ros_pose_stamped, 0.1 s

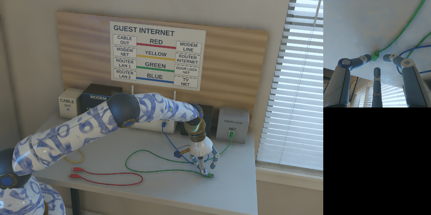R 455 -525 36, 10 -28 -95, 99 -1 11, 34, tips 0 -25 147, 21 13 147, -22 13 147. Base. Camera -616 -497 848, 87 12 -47, 16 -99 4
pose: {position: {x: 0.4552, y: -0.5253, z: 0.0361}, orientation: {x: 0.708, y: 0.690, z: -0.063, w: 0.136}}
gripper: {position: 0.0336}
thumb: {thumb_x: 0.0000, thumb_y: -0.0246, thumb_z: 0.1470}
index: {index_x: 0.0214, index_y: 0.0126, index_z: 0.1466}
middle: {middle_x: -0.0215, middle_y: 0.0127, middle_z: 0.1468}
base: {forward: 0.0000, left: 0.0000, turn_left: 0.000}

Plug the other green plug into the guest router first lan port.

pose: {position: {x: 0.4551, y: -0.5244, z: 0.0309}, orientation: {x: 0.706, y: 0.693, z: -0.063, w: 0.137}}
gripper: {position: 0.0340}
thumb: {thumb_x: 0.0000, thumb_y: -0.0246, thumb_z: 0.1469}
index: {index_x: 0.0213, index_y: 0.0127, index_z: 0.1466}
middle: {middle_x: -0.0214, middle_y: 0.0126, middle_z: 0.1469}
